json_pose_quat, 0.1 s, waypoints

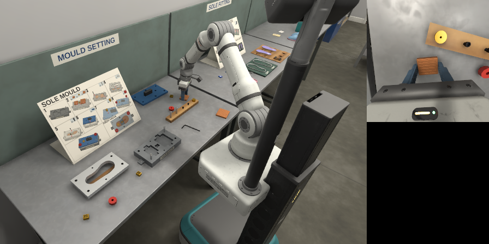R 630 -120 16, 0 1 -100, -51 86 1, 52. Base. Camera -323 750 885, 56 -52 -64, -64 -77 6
{"arm": {"position": [0.630, -0.120, 0.016], "rotation": [0.000, 0.267, -0.964, -0.003], "gripper": 0.052}, "base": [0.000, 0.000, 0.000]}

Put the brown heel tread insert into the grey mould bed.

{"arm": {"position": [0.627, -0.115, 0.035], "rotation": [0.000, 0.274, -0.962, -0.002], "gripper": 0.042}, "base": [0.001, 0.000, 0.000]}
